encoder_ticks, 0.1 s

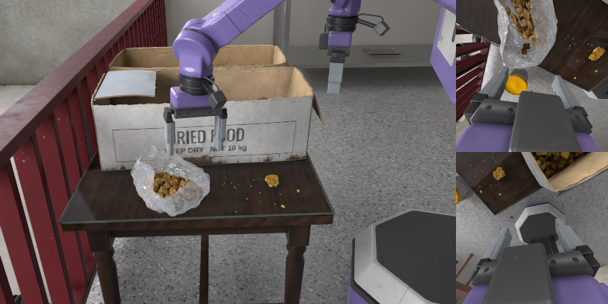R joints 120 14 71 112 90 83 -115, 358 29 719, 0 0 -100, 0 -100 0, 94. L joints 123 1 -7 71 22 -57 -49, 622 294 641, 7 1 -100, -82 -57 -6, 94. Torso joints 479. Camera 338 1041 1027, 24 -86 -45, -96 -27 -1
3410,2208,2855,3323,3072,2995,739,94,3453,2055,1970,2860,2296,1404,1494,94,479

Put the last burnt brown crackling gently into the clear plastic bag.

done
